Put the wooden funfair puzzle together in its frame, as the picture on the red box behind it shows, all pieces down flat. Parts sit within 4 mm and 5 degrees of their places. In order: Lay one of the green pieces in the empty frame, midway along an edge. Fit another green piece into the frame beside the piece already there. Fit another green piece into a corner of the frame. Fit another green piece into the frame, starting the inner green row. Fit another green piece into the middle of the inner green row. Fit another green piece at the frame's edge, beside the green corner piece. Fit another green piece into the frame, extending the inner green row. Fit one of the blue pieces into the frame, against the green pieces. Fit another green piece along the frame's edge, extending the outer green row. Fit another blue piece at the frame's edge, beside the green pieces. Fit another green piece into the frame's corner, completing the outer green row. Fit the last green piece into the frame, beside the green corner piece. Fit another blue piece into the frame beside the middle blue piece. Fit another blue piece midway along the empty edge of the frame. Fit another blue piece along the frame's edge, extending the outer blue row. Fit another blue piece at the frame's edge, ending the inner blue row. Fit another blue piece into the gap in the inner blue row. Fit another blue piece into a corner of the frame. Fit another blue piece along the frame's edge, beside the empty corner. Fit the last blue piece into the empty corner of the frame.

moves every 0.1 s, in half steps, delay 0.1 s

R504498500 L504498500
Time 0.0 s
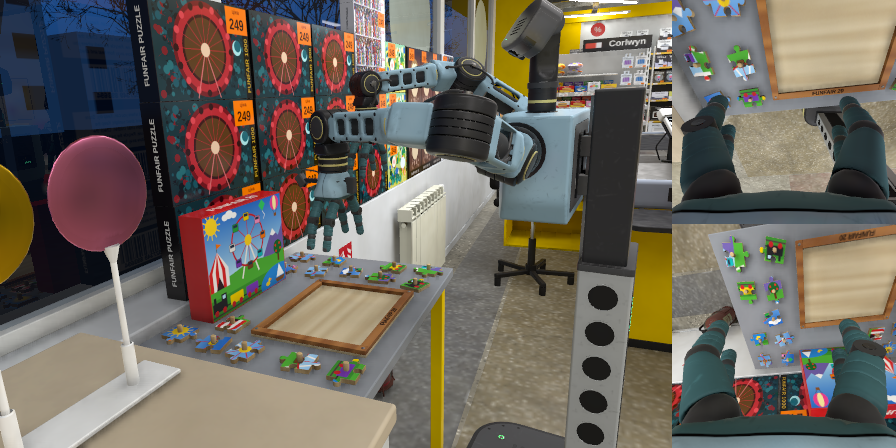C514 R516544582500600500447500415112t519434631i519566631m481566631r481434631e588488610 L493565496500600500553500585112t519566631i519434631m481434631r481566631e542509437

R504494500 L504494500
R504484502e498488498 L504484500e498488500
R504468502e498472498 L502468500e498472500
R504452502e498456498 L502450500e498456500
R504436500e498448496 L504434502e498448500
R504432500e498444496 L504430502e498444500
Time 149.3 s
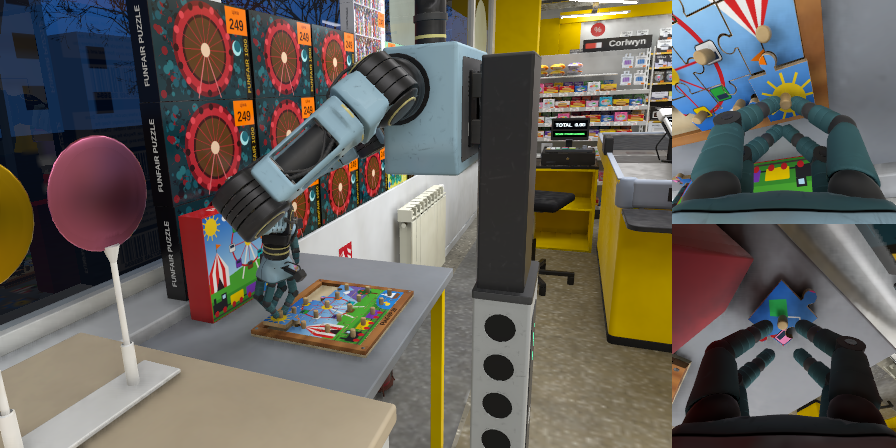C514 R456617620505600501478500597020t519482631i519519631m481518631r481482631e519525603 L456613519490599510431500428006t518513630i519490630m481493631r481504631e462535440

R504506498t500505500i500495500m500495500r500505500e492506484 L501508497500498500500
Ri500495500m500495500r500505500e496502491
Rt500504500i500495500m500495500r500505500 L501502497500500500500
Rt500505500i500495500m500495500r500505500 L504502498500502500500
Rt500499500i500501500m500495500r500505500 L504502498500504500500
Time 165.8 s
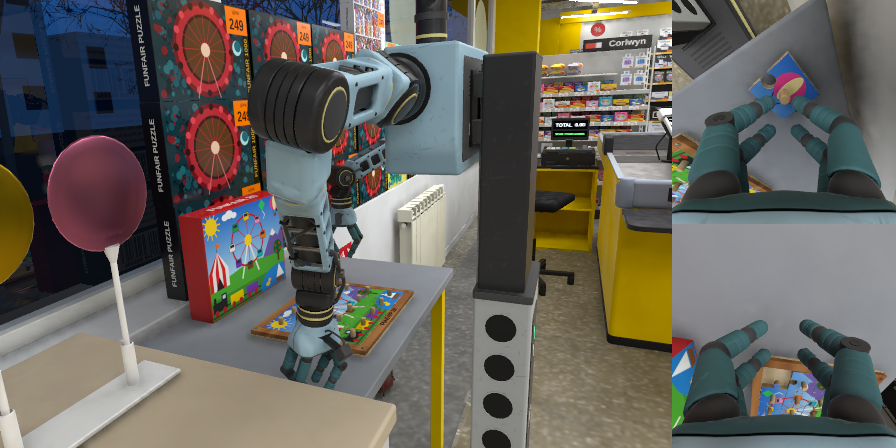C514 R497606600500600500597500475032t518476631i519524631m481524631r481476631e562520627 L480617443492599512419500441015t518515631i519484631m481483631r481515631e485498395

Lt500494500i500505500m500505500r500494500e495504504
Lt500499500i500499500m500505500r500494500e499502503
Li500499500m500505500r500494500
Lt500501499m500505500
Lm500505500
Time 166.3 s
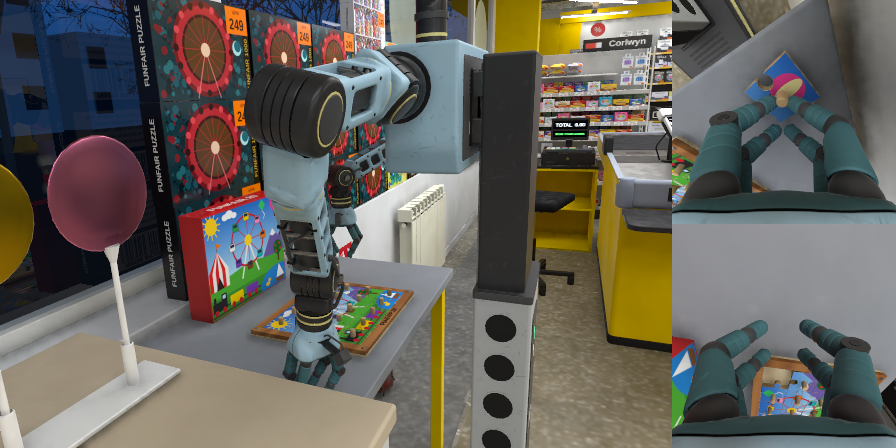C514 R497606600500600500597500475032t518476631i519524631m481524631r481476631e562519627 L480618443492599512419501441009t518510632i519485631m481490631r481507631e484499395

Lt500497499i500504499m500502499r500497498
Lt500494498i500509497m500506497r500492496
Li500507498m500505497r500493497
Lr500494497
L503496501r500494497e503498501
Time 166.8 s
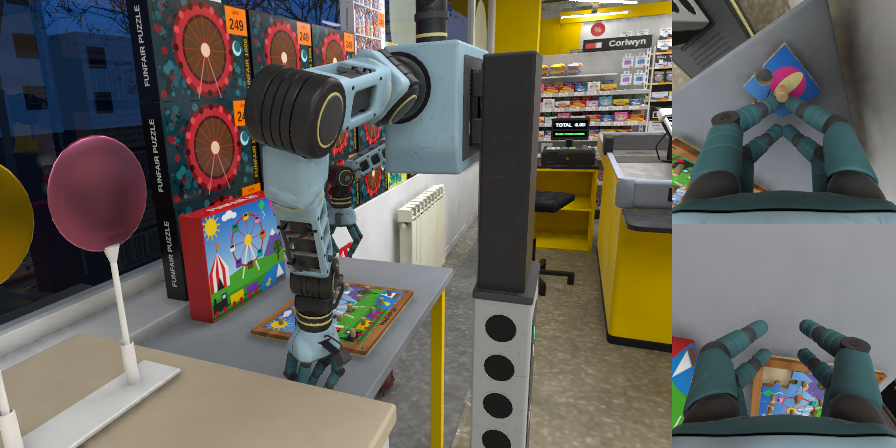C514 R497606600500600500597500475032t518476631i519524631m481524631r481476631e562519627 L480618443492599512419501441000t518506630i519491630m481492631r481505631e484499395

L504492500e507496497
Re499502498 L504480505498502501500e525494488
L504466509500504500500t500498500i500503499m500507497r500493497e536488483
L504454531500512500500t500499500i500501499m500506498r500494498e528486484
L508448563500524500500t500498500i500503499m500507497r500493497e504498498
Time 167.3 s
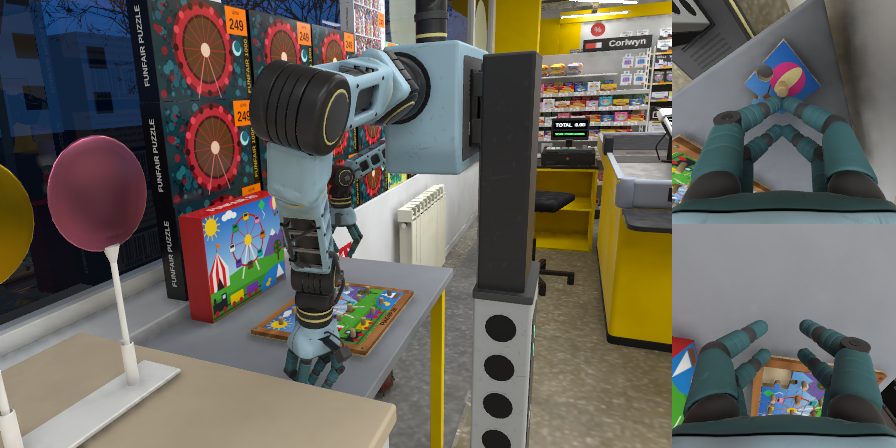C514 R497606600500600500597500475032t518476631i519524631m481524631r481476631e562519627 L480616443492599511419500442000t518505629i519491630m481492631r481504631e487498394

L510452599500540500500t500497499i500504498m500509496r500491496e462518518
L510462637500554500500t500496498i500506497m500510495r500489495e424544545
L511474663500562500500t500496498i500507497m500511495r500488494e395572572
L516486678502568499500t500495498i500508497m500513495r500487494
L517492685503570501500t500497499i500506498m500510496r500490495
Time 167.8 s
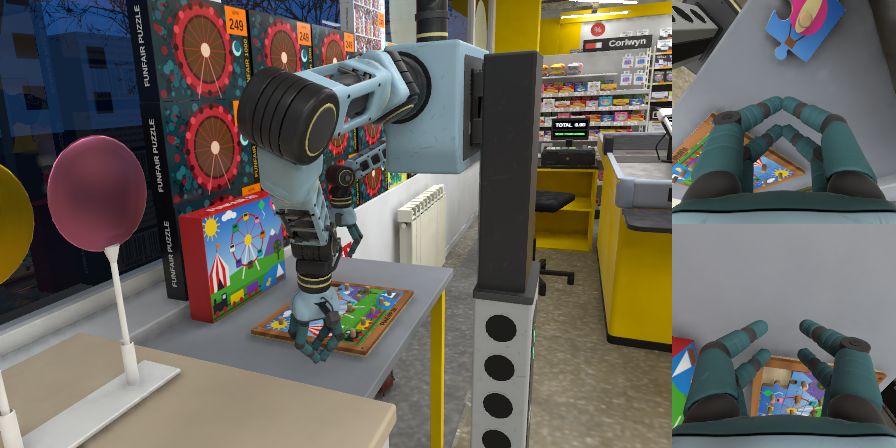C514 R497606600500600500597500475032t518476631i519524631m481524631r481476631e562519627 L481608462495599512406500465000t518504629i519492629m481493631r481504631e480502398

L517496685503572501500t500501500i500501500m500504498r500496498
L519496684503572501500i500501500m500504498e401574664
L518496682502572499500i500501500e416558677
L516496683502572499500t500499500m500504498e431540686
L515496681500572500500t500496499i500505498m500508496r500492496e451528687
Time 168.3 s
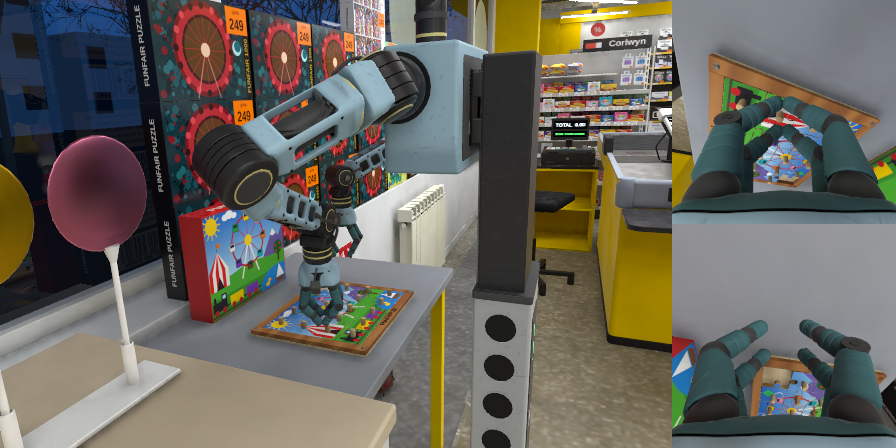C514 R497606600500600500597500475032t518476631i519524631m481524631r481476631e562519627 L484607497502599514401500512000t518506630i519492630m481492631r481505631e459519426

L516496678501572502500t500493497i500510495m500512493r500488493e471518686
L517496676503572501500t500495498i500507497m500509496r500491495e491510681
L517496676503572501500t500499500i500501500m500503499r500497498
L514496675502570499500t500501500
L513496673502570499500i500500499m500503499
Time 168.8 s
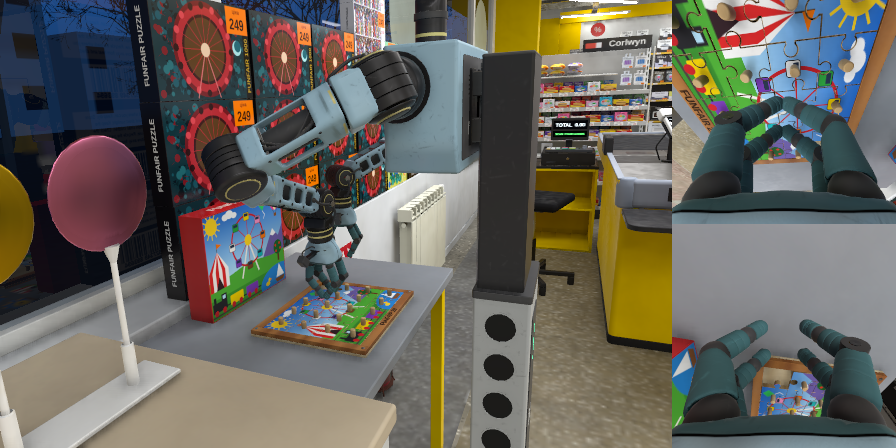C514 R497606600500600500597500475032t518476631i519524631m481524631r481476631e562519627 L487607532508599511418500557000t518505630i519492630m481492630r481504630e453523462

L511496668502568499500i500501499r500497498
L510498652504564500500t500498500i500503499m500504498r500495498
L509500626504554500500t500494498i500508497m500509495r500491495
L507502594504540500500t500493497i500510496m500511494r500489494
L503504558503526501500t500496498i500506497m500508496r500492496
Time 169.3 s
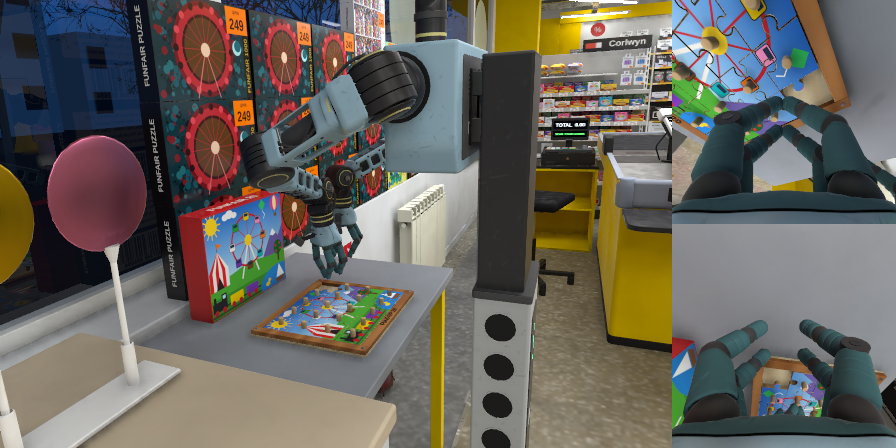C514 R497606600500600500597500475032t518476631i519524631m481524631r481476631e562519627 L489607564512599506451501587000t518505630i519492630m481492630r481505630e464524492

L499508531t501500500i500500499m500502499r500498499
L499508512t500501500i500500499m500501499
L499508503i500501500
Lt500499500i500501500
Lt500496499i500505499m500506498r500494497
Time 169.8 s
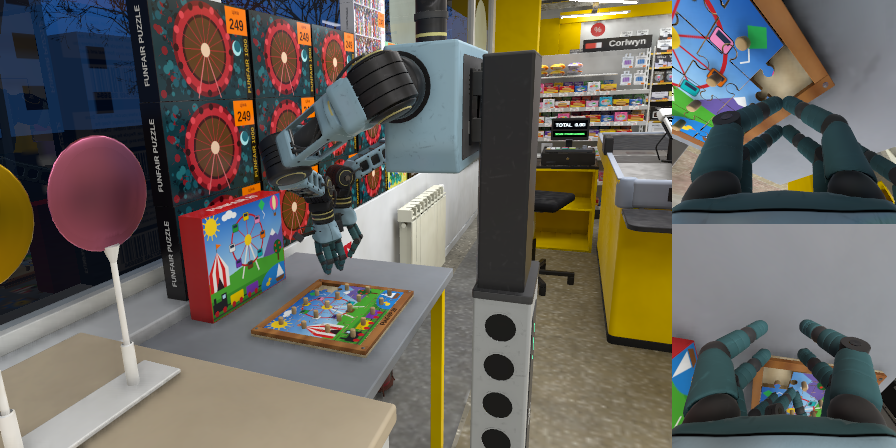C514 R497606600500600500597500475032t518476631i519524631m481524631r481476631e562519627 L489608572513599505461500592000t519506630i519491629m481492630r481505630e470525499

L501502497t500493497i500510496m500511495r500489494
Lt500499501i500502501m500498501r500503501
Lm500498501
Li500502501
Li500504500m500500501r500501501
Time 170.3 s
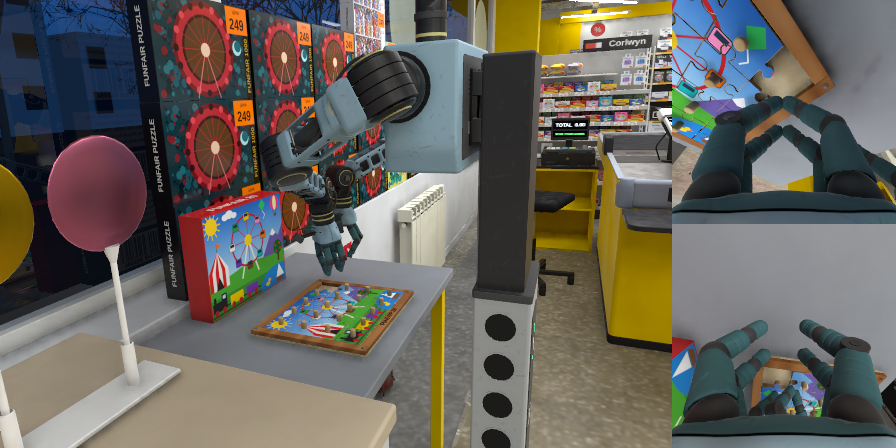C514 R497606600500600500597500475032t518476631i519524631m481524631r481476631e562519627 L489609572513599505461500592000t519505631i519491631m481491630r481507631e470525499

Lm500501501r500500501
Lm500499500r500501500
Lt500495498i500506497m500503498r500497498
Lm500503498r500496498
L500498496
L502498490t500502499i500499499m500497500r500503500
L502498477500502500500t500513500i500490500m500489501r500513501
L501498446500504500500t500518500i500484500m500485501r500517501
L499498410499508503500t500516500m500487501r500515501
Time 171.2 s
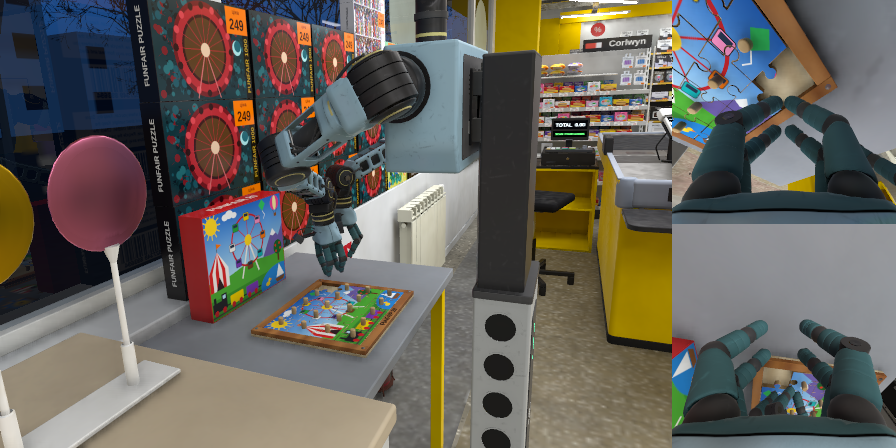C514 R497606600500600500597500475032t518476631i519524631m481524631r481476631e562519627 L490609570513599505462500592006t519511631i519489631m481487630r481512631e469525498

L500498369499510503500
L500498341499512503500m500496500
L504500321498514501500
L502500313498514501500
L505500310496516502500
